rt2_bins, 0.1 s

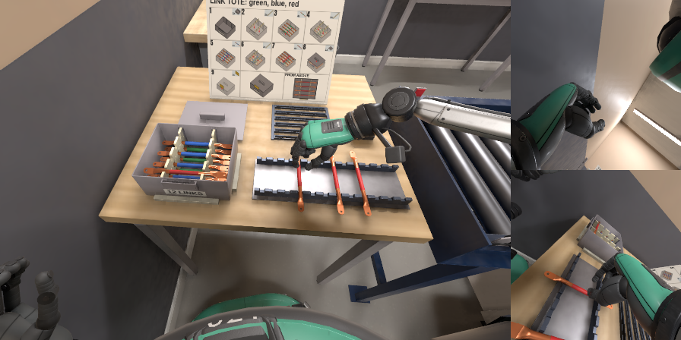R 409 -186 69, 4 18 -98, 27 94 19, 5, tips 15 32 125, 15 61 126, 6 44 74, -10 41 66, -22 39 59. L 205 245 193, 65 -45 61, -16 -87 -46, 21, tips 15 -29 124, 21 -64 126, 4 -65 125, -12 -65 122, -28 -67 110. Base. Head -10 49. Camera 114 -13 481, 58 -11 -81, -17 -99 1

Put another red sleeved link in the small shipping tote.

0 128 127 125 128 128 129 242 128 128 128 128 128 128 128 128 128 128 128 128 128 128 128 128 128 128 128 128 128 200 128 128 128 128 128 128 128 128 128 128 128 128 128 128 128 128 128 128 128 128
